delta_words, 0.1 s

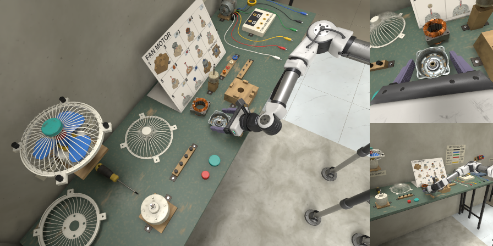R 89 873 514, -70 57 44, 53 1 85, 88. Base. Camera 913, -5 87 50, 100 6 0

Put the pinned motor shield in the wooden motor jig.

R down 1 tipaway 0 close 40 B500500500
